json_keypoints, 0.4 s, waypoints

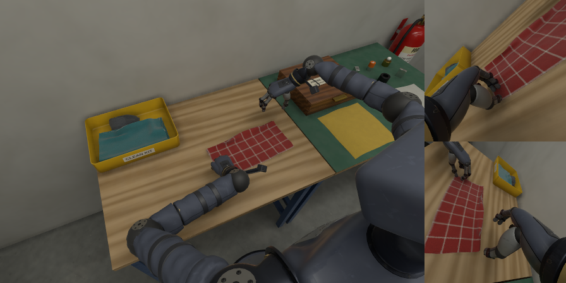R 632 -254 132, 1 4 -100, 33 94 4, 72, tips 15 4 124, 24 90 126, 6 90 125, -10 41 66, -21 39 60. L 495 39 17, 15 -1 -99, -99 6 -15, 13, tips 14 -33 124, 23 -61 125, 6 -61 125, -10 -40 66, -21 -39 60. Base. Camera 79 267 875, 54 -23 -81, -41 -91 -1
{"right": {"points": [630.9, -258.8, 251.7, 617.2, -297.5, 129.9, 647.7, -211.0, 133.6], "thumb": [14.9, 3.6, 124.0], "index": [23.5, 90.4, 125.5], "middle": [5.9, 90.3, 125.2], "ring": [-9.7, 40.6, 65.8], "little": [-21.4, 39.1, 59.5]}, "left": {"points": [477.4, 40.2, 136.0, 479.0, 39.6, 14.9, 511.5, 37.7, 19.8], "thumb": [14.3, -33.4, 124.3], "index": [23.5, -61.4, 125.2], "middle": [6.5, -61.3, 125.3], "ring": [-9.8, -39.9, 66.0], "little": [-21.4, -39.2, 59.6]}, "base": [0.0, 0.0, 0.000]}

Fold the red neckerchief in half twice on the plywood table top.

{"right": {"points": [631.7, -258.9, 250.7, 617.8, -297.7, 129.0, 648.4, -211.0, 132.6], "thumb": [15.0, 3.5, 124.0], "index": [23.6, 90.2, 125.6], "middle": [5.8, 90.1, 125.2], "ring": [-9.8, 40.0, 65.4], "little": [-20.7, 39.2, 59.8]}, "left": {"points": [490.5, 36.8, 131.6, 491.0, 36.6, 10.3, 525.4, 34.5, 15.4], "thumb": [15.3, -31.4, 124.3], "index": [23.5, -61.5, 125.2], "middle": [6.5, -61.0, 124.9], "ring": [-9.7, -40.1, 65.4], "little": [-21.2, -39.6, 59.5]}, "base": [0.5, 0.0, 0.000]}
